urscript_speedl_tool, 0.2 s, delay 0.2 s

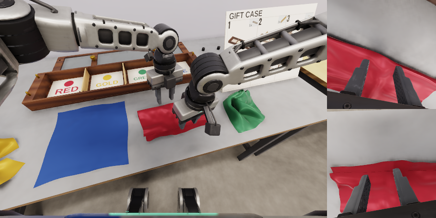R 81 362 226, -3 100 10, -90 2 -44, 38. L 7 361 333, 2 100 -9, 90 2 44, 41. Base. Head 0 52. Camera 413, 0 79 62, 100 0 0

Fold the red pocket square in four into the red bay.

speedl(in_tool([-0.004, 0.035, 0.008, 0.01, -0.01, 0.32]), a=5) # right
rq_move(166) # right
speedl(in_tool([0.003, 0.035, 0.013, 0.02, -0.02, 0.33]), a=5) # left
rq_move(160) # left
set_base([0.000, 0.000, 0.00])
set_head([0.00, 0.00])
